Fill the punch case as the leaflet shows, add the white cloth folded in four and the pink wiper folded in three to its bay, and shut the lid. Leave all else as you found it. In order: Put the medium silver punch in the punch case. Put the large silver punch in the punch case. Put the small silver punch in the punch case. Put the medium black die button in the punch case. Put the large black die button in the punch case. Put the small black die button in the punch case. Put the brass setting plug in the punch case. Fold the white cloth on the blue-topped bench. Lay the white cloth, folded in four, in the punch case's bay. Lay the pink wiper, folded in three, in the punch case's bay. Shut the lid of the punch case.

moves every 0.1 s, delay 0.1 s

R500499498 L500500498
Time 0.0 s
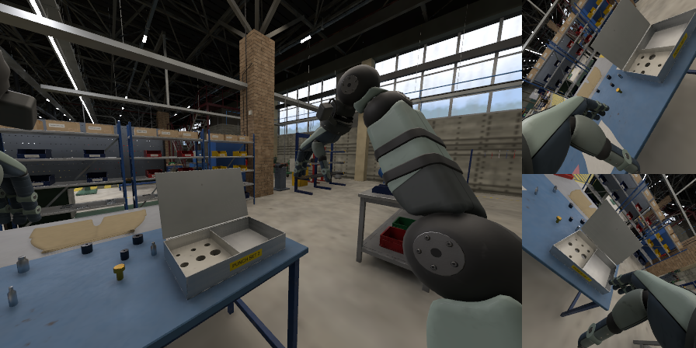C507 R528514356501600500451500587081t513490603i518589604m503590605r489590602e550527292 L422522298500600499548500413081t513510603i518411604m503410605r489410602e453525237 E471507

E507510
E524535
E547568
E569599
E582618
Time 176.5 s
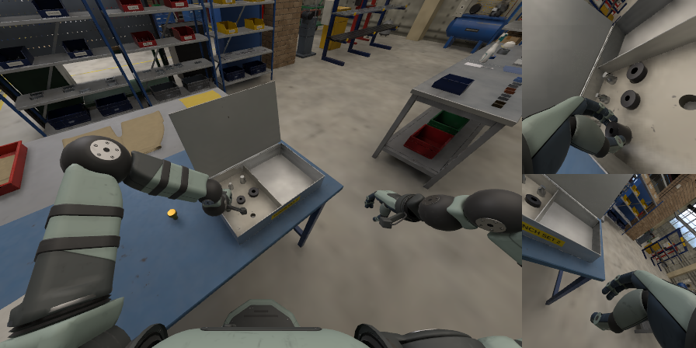C549 R585623317500600500500500600031t512517605i520561605m506561605r492534555e625575241 L466655343499600504504504400022t512479604i520445605m505443605r492464547e426555303 E500549

L498500499499500499500
L498499499499500499500
L499499499498500499500
L499500500
L499502500
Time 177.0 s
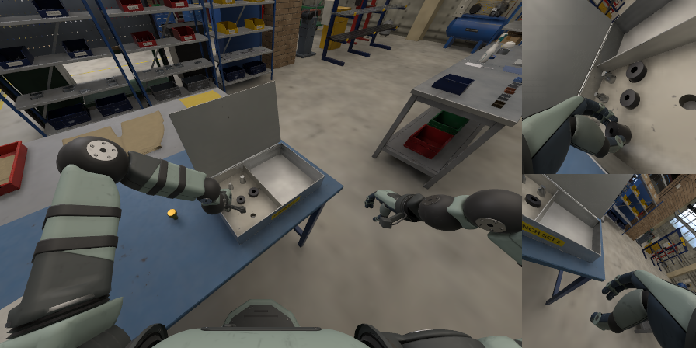C549 R585623317500600500500500600031t512517605i520561605m506561605r492534555e625575241 L465655344501600501504501400022t512479604i520445605m505442605r492464547e425555302 E500549

L499504499
L499504499
L499505499
L499505498
L500505498
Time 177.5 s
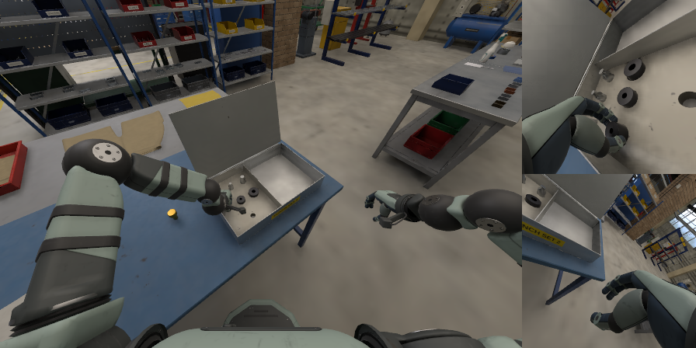C549 R585623317500600500500500600031t512517605i520561605m506561605r492534555e625575241 L465658344501600501504501400022t512479604i520445605m505442605r492464547e425557303 E500549

L500504499
L499504499
L499503499
hold
L499499499
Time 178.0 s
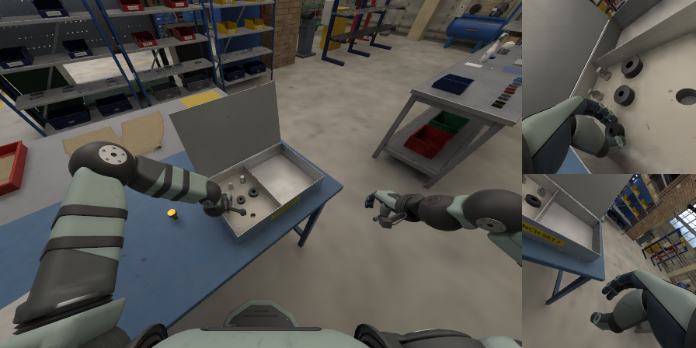C549 R585623318500600500500500600031t512517605i520561605m506561605r492534555e625575242 L465660344501600501504501400022t512479604i520446605m505443605r492464547e426559304 E500549

hold
hold
hold
hold
hold
Lt500491498i500504499m500506498
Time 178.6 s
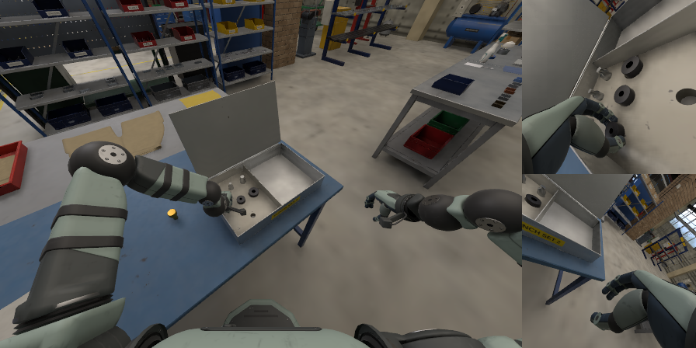C549 R585623318500600500500500600031t512517605i520561605m506561605r492534555e625575242 L465660344501600501504501400022t512479604i520446605m505443605r492464547e426558304 E500549

Lt500499500i500501500m500501500
Lt500501500i500499500m500499500
hold
Li500499500m500499500
Lt500501500i500498500m500499500
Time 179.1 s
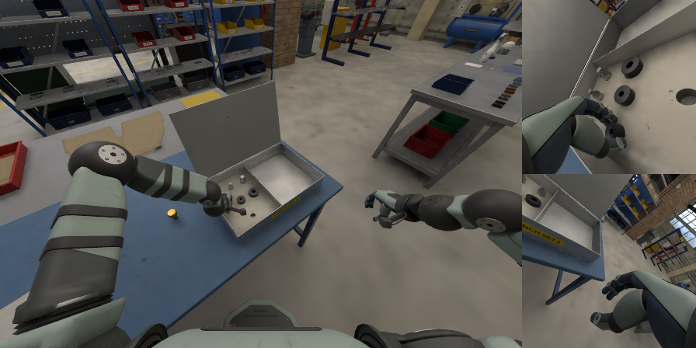C549 R585623318500600500500500600031t512517605i520561605m506561605r492534555e625575242 L465660344501600501504501400026t512481605i520444605m505441605r492464547e426558304 E500549

Lt500504500i500496500m500496500
Lt501507500i500491500m500493500r500501503
Lt501505500m500495500r500501504
Lr500501504
Lr500501505
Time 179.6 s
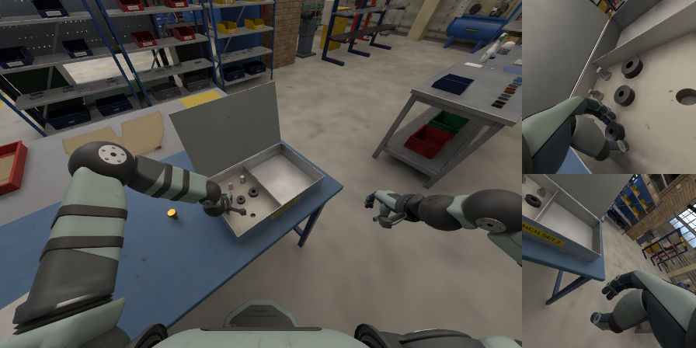C549 R585623317500600500500500600031t512517605i520561605m506561605r492534555e625575242 L465660344501600501504501400038t513487605i520436605m505435605r492465550e426558304 E500549

Lr500501504
Lr500500503
Lr500500502
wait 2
L499486499t500502500i500497500m500497500
L499471499500500499500
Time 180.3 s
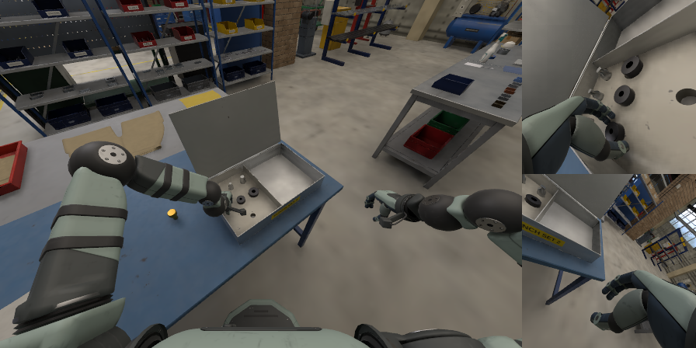C549 R585623317500600500500500600031t512517605i520561605m506561605r492534555e625575242 L465660344501600501504501400039t513487605i520435605m505435605r492466555e426558304 E500549

L497460500t500502500
L491457499
L476464497500498500500
L460476495500496500500
L449488493500495500500e457496476
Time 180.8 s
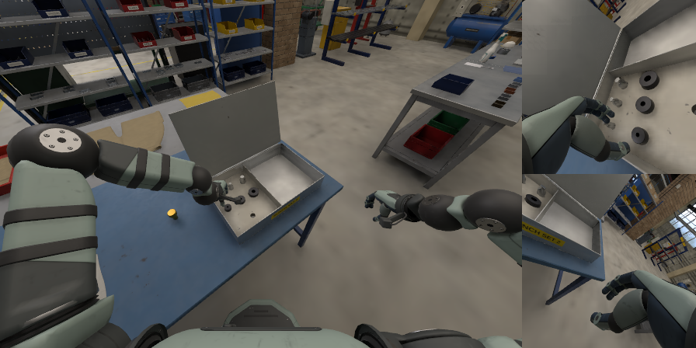C549 R584623318500600500500500600031t512517605i520561605m506561605r492534555e624575242 L461642344501600501505501400044t513489605i520432605m505432605r492466555e419545297 E500549

L446496493500496500500
L445500493500496500500
L446500492500496500500
L446501491500496500500
L446502492500496500500e464514466
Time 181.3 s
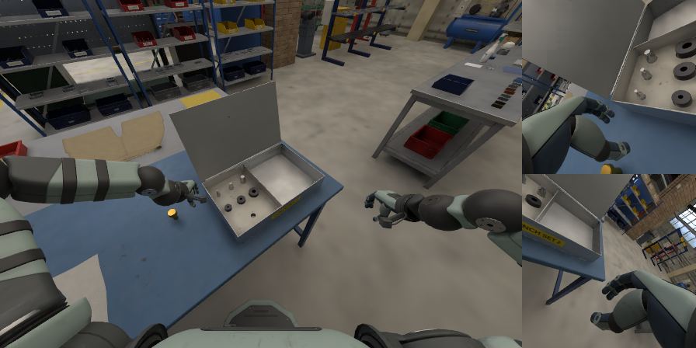C549 R585623318500600500500500600031t512517605i520561605m506561605r492534555e625575242 L434638341501600502513502401044t513489605i520432605m505432605r492466555e397545281 E500549

L450509493500496500500e470519471
L457517493500497500500e478520478
L470519495e487517488
L483516497e493512495
L493510498e498508501
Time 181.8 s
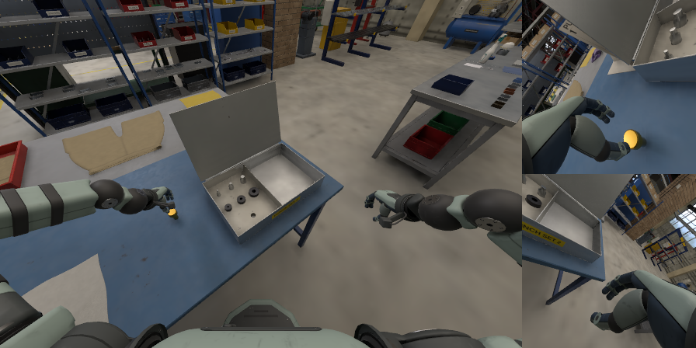C549 R585622318500600500500500600031t512517605i520561605m506561605r492534555e625575242 L410644338502600502518502402044t513489605i520432605m505432605r492466555e382554267 E500549

Le500504502
hold
hold
hold
hold
hold
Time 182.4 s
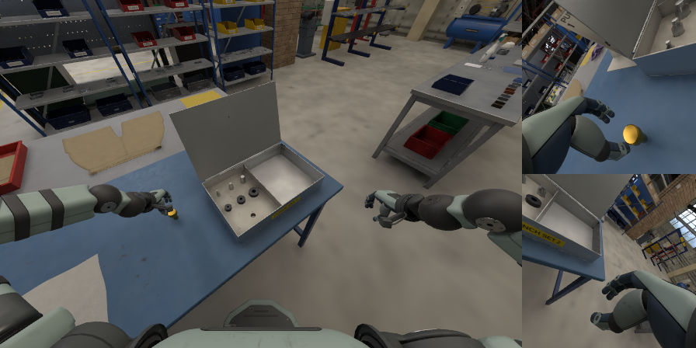C549 R585622318500600500500500600031t512517605i520561605m506561605r492534555e625575242 L408647338502600502518502402044t513489605i520432605m505432605r492466555e381556267 E500549

hold
hold
L501499499
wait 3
L502512498499500501500
L505523497
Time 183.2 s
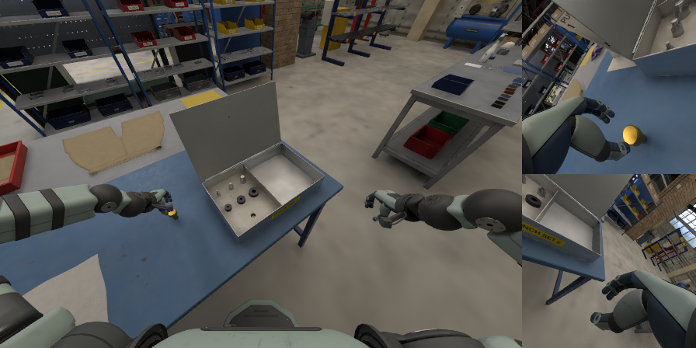C549 R585622318500600500500500600031t512517605i520561605m506561605r492534555e625575242 L409647338501600502518502402044t513489605i520432605m505432605r492466555e381556267 E500549

L504526497
L502521498
L500512499
hold
hold
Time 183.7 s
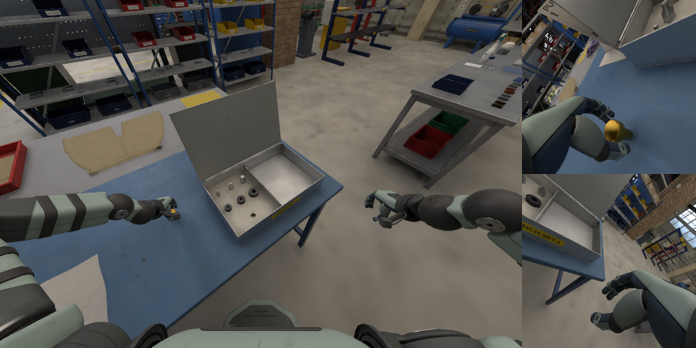C549 R585622318500600500500500600031t512517605i520561605m506561605r492534555e625575242 L410658337501600501519501402044t513489605i520432605m505432605r492466555e384560273 E500549

hold
hold
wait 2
L499501499t500496500i500504500m500504500
L498501499t500494500i500505500m500505500
L498501499i500505500m500505500
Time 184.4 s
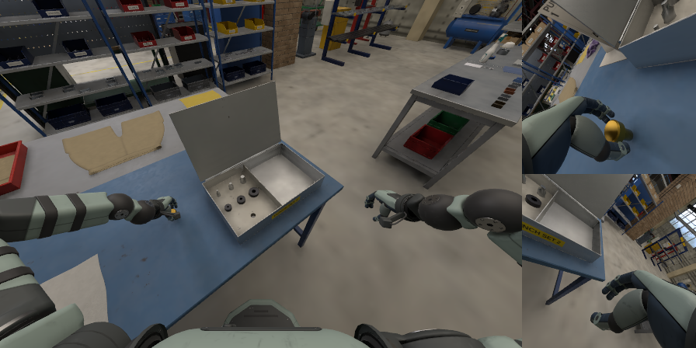C549 R585622318500600500500500600031t512517605i520561605m506561605r492534555e625575242 L410658338501600501519501402043t513489605i520433605m505433605r492466555e384560273 E500549

Lt500495500i500505500m500505500
Lt500496500i500505500m500505500
Lt500496500i500505500m500505500
Lt500501500i500505500m500501500
Lt500498499i500501500m500502499
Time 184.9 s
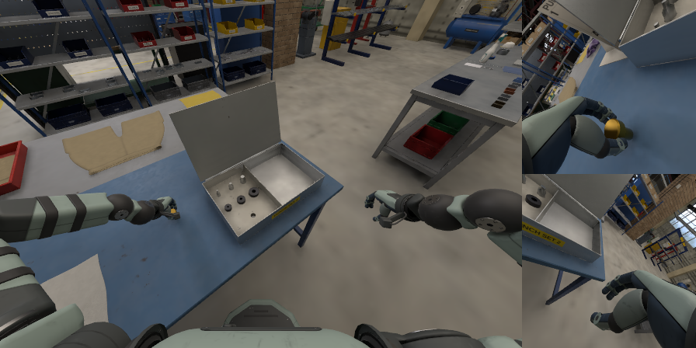C549 R585622318500600500500500600031t512517605i520561605m506561605r492534555e625575242 L410658338501600501519501402030t513483605i520440605m505440606r492466555e384560273 E500549

Lt500491498i499503499m500504498r500500499
Lt501485497i499504499m500506498r500500497
Lt501488498i499504499m500505499
hold
Lr500500498
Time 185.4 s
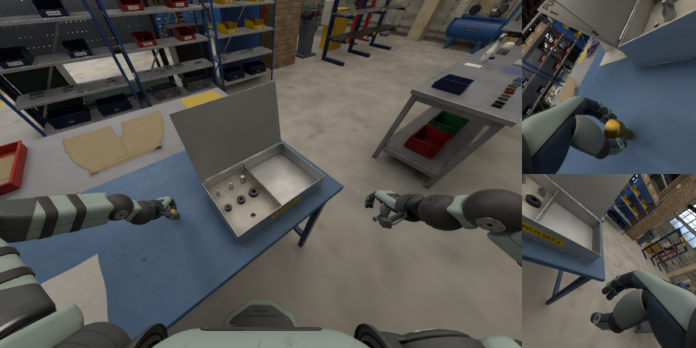C549 R585622318500600500500500600031t512517605i520561605m506561605r492534555e625575242 L410658338501600501519501402028t513481604i520441605m505441605r492466553e384560273 E500549

Lr500500498
Lr500500498
hold
Lr500500498
L500497499
L500486499
L500473499i500505499m500506498r500499498
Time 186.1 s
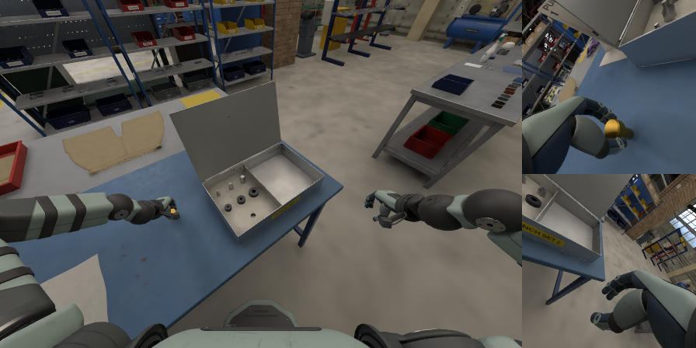C549 R585622318500600500500500600031t512517605i520561605m506561605r492534555e625575242 L410658337501600501519501402028t513481604i520441605m505440606r492466549e384560273 E500549

L500463499t501488498i499506499m500507498
L501457499t501487497e495484482
L506456499501499499500t501486496i499507498m500508497r500499499e498483485
L513460499501500499500e505480494
L527470500500504500500e512479506
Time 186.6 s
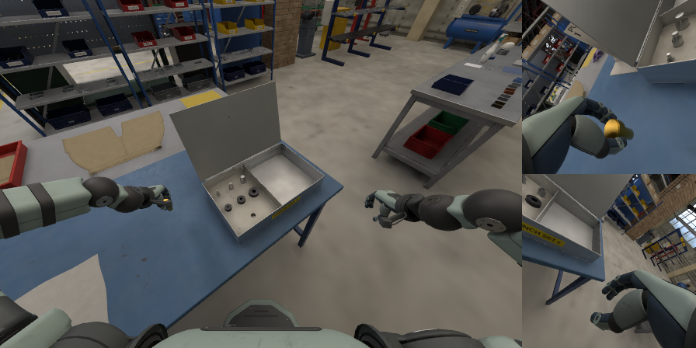C549 R585622318500600500500500600031t512517605i520561605m506561605r492534555e625575242 L411638337502600502519502402027t513481604i520442605m505441605r492465547e382552265 E500549

L541479500500507501500e518480517
L550489499500509501500
L553495499500509500500
L554498499500509500500
L554497499500508500500
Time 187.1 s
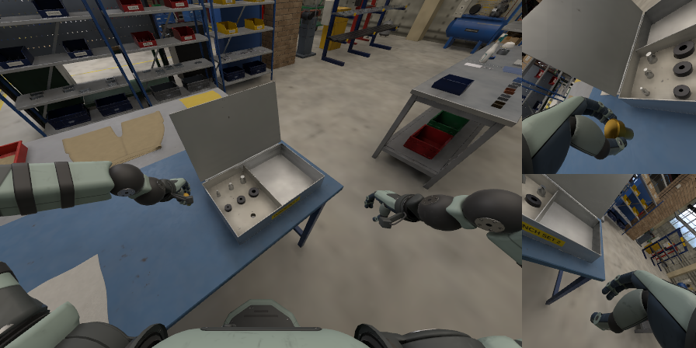C549 R585623318500600500500500600031t512517605i520561605m506561605r492534555e625575242 L434631337501600502505502400027t513481604i520442605m505441605r492464547e392542273 E500549

L553497498500508499500
L553497498500508499500
L553497499501509500500
L553497499501509500500e540496520
L552497498500508500500e539500518
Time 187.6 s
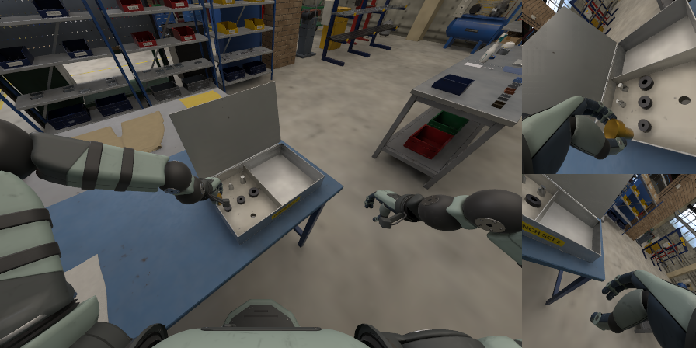C549 R585623318500600500500500600031t512517605i520561605m506561605r492534555e625575242 L463630336500600502489502401027t513481604i520442605m505441605r492464547e413536288 E500549

L551498498500508500500
L548502498500509499500
L542508498500508499500
L529517498500505500500
L516524498
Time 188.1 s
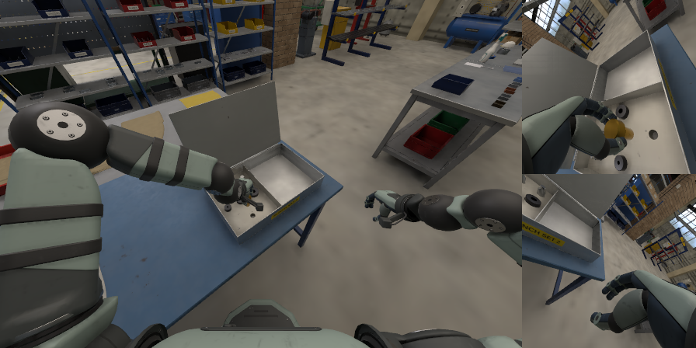C549 R584623318500600500500500600031t512517605i520561605m506561605r492534555e624575242 L488633336500600501475501403027t513481604i520442605m505441605r492464547e432537296 E500549

L505524499
L500519499
L498511498
hold
hold
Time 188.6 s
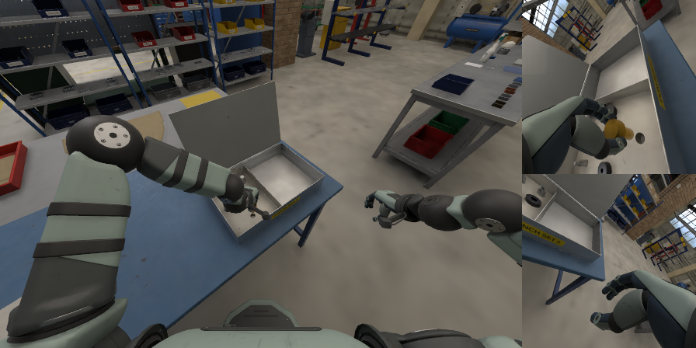C549 R584623317500600500500500600031t512517605i520561605m506561605r492534555e625575241 L491643335500600501474501403027t513481604i520442605m505441605r492464547e439544301 E500549

hold
hold
hold
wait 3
L498498499
hold
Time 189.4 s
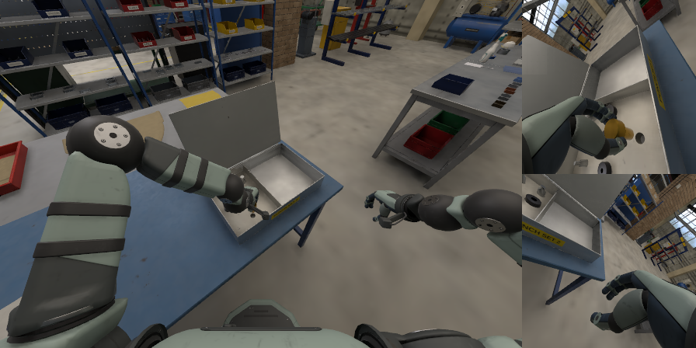C549 R584623317500600500500500600031t512517605i520561605m506561605r492534555e625575242 L491643335500600501474501403027t513481604i520442605m505441605r492464547e439544301 E500549

hold
hold
L499508498
L499517497
L499519497
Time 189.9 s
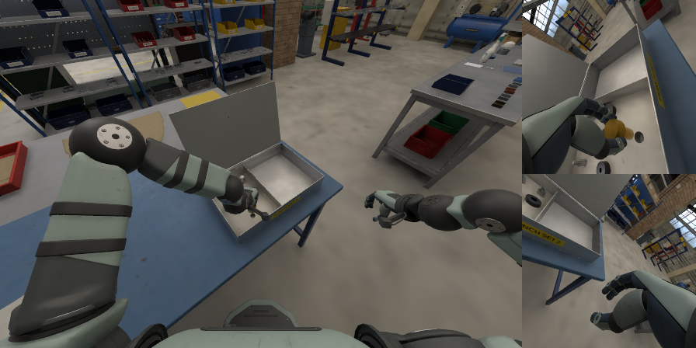C549 R584623318500600500500500600031t512517605i520561605m506561605r492534555e625575242 L490645335500600501474501403027t513481604i520442605m505441605r492464547e439545301 E500549

L498514498
L499507499
hold
hold
hold
L499500499
